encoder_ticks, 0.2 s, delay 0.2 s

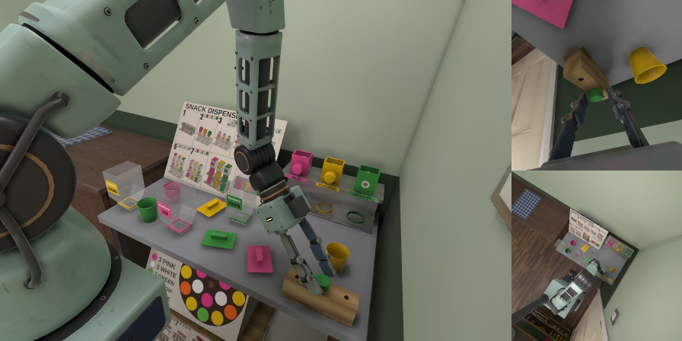R joints 16 48 8 123 -78 51 -12, 352 -249 78, -19 -67 -72, 97 -26 -1, 46. Torso joints 387. Base. Camera -32 -270 506, 80 37 -48, 45 -89 5
2233,2596,2135,3446,1157,2629,1912,46,387,0,0,2048

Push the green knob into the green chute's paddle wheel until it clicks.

2232,2595,2136,3448,1156,2629,1914,6,387,0,0,2048
